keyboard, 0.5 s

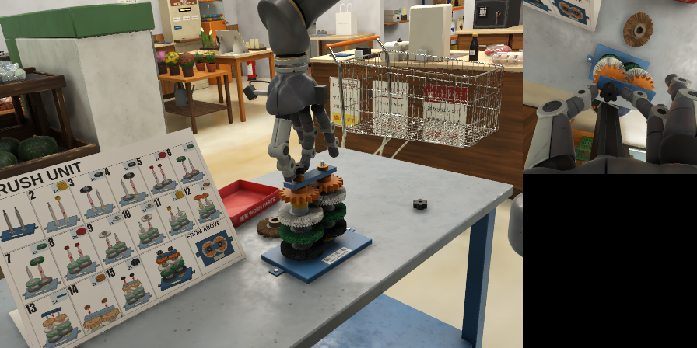R 44 299 833, 0 100 0, 54 0 84, 38, tips 0 -32 175, 30 100 174, 0 28 178, -30 101 173. Base. Camera 1306, -3 35 94, 100 9 0

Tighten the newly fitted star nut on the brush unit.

> q58 index 0 14 -10 ring 0 13 -10
